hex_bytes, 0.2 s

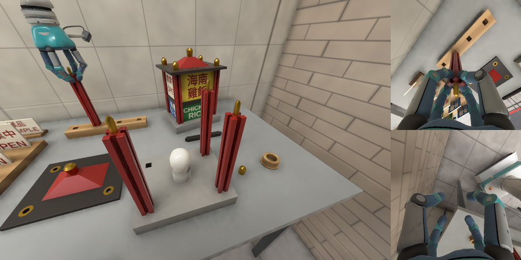R 484 176 105, 0 100 1, -100 0 7, 55, tips 0 -34 123, 34 0 123, 0 34 123, -34 0 123. L -380 100 425, 1 100 0, 96 -1 27, 13, tips 0 13 122, 13 0 122, 0 -13 122, -13 0 122. Base. Head 15 35. Camera 306, 0 57 82, 100 0 0

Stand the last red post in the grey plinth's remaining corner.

80080080080080080090F800800800800800800800800800800800800800800800800800800FFF80080080080280080F800800800800800800800800800800800
